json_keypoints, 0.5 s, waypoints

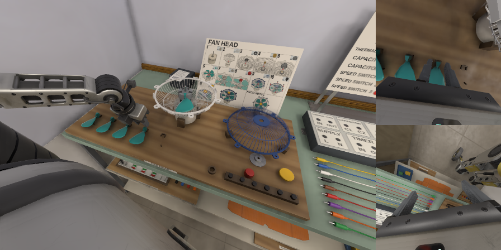R 206 -365 258, 0 0 -100, -76 65 0, 110. L 341 405 72, 34 7 -94, 20 -98 0, 30. Base. Head 32 47. Camera 108 42 477, 58 36 -73, 53 -85 0
{"right": {"points": [205.4, -365.1, 378.1, 255.2, -407.8, 258.4, 156.7, -322.9, 257.8]}, "left": {"points": [300.8, 397.1, 184.8, 346.4, 380.5, 72.2, 336.5, 429.9, 72.2]}, "base": [0.0, 0.0, 0.000], "head": [0.561, 0.819]}

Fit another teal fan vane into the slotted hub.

{"left": {"points": [309.6, 396.5, 161.3, 354.5, 379.8, 48.5, 344.2, 429.1, 48.3]}}
